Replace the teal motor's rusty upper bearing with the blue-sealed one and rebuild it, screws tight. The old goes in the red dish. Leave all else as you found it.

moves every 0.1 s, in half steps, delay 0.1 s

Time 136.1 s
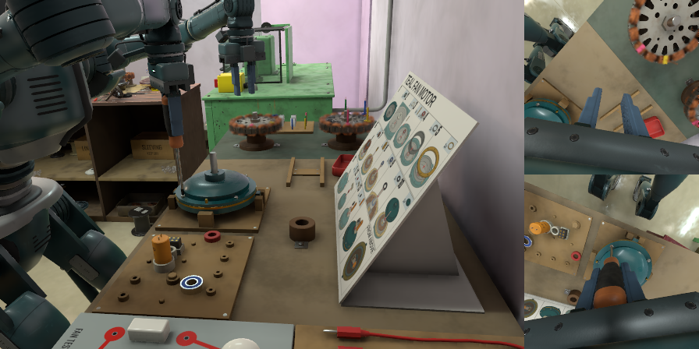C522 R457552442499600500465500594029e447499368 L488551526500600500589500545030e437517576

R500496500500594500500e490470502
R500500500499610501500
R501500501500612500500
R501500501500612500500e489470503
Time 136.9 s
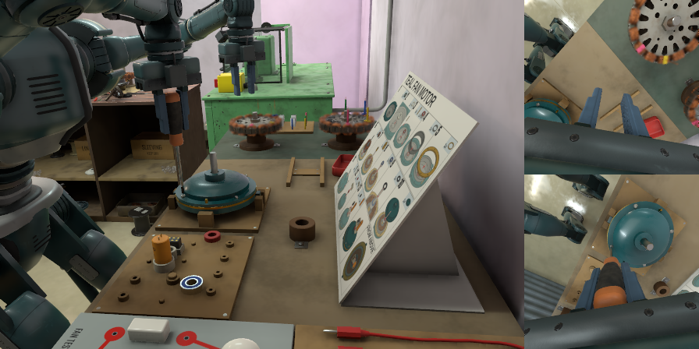C522 R457552442499600499596501529029e442487370 L488551526500600500589500545030e437516576

R500500500499614499500
R500500500500612500500
R499500499500612500500e481464512
R500498500500612500500
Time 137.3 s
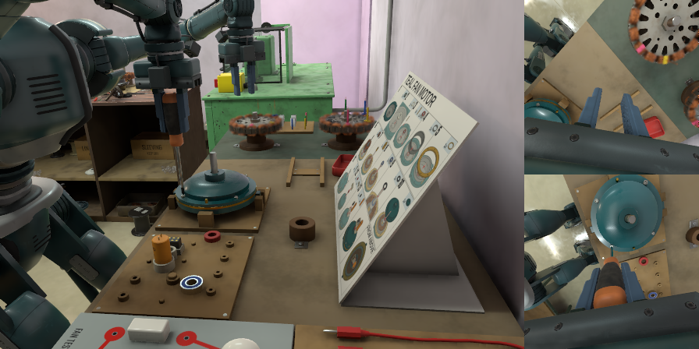C522 R457552442499600499591500458029e439480372 L488551526500600500589500545030e437516576

R500498500500614500500
R500500500499614499500e478462518
R500500500499614499500
R499500501499614499500
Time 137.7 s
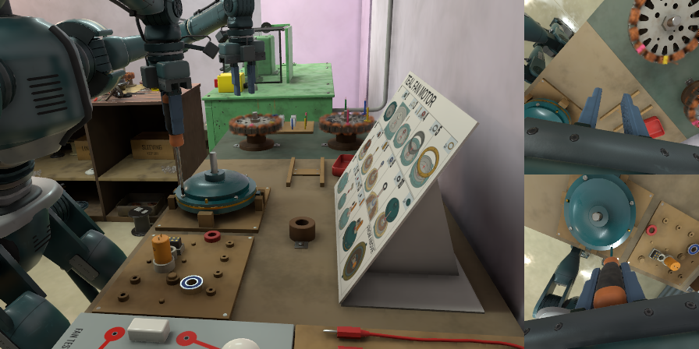C522 R457552442500600499529499404029e434472376 L488551526500600500589500545030e437516576

R500500500500612500500e472462526
R500500500500612500500
R500498500500614500500
R500500500499612499500
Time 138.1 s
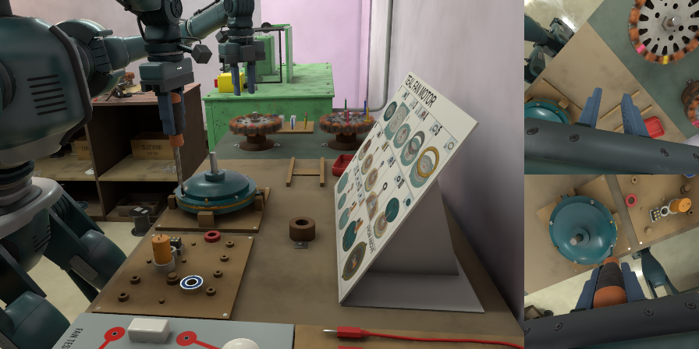C522 R457552442499600499448499415029e428465382 L488551526500600500589500545030e437516576

R500502500499606499500
R499506499500576500500
R499510499500542500500
R500508500500516500500
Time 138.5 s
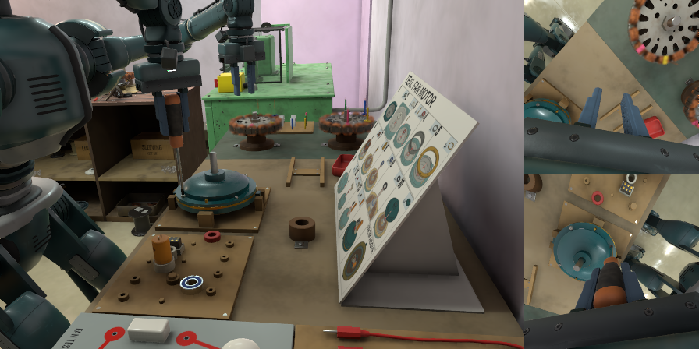C522 R457553442500600499410499457029e424460387 L488551526500600500589500545030e437516576

hold
hold
R500504500500452500500
R500504500501406501500
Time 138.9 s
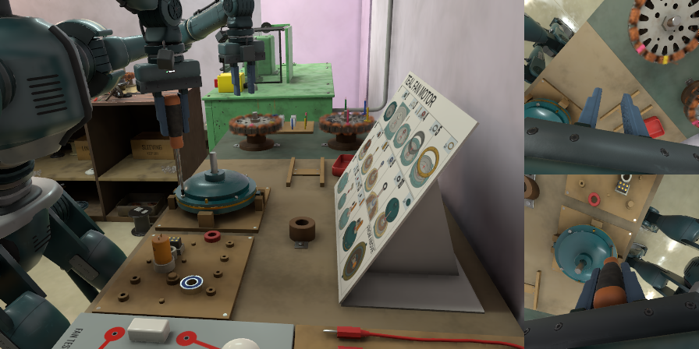C522 R457553442500600498420499439029e425461386 L488551526500600500589500545030e437516576

R500504500501386501500
R500504500501384501500e530536465
R500504500501384501500
R500504500501384501500
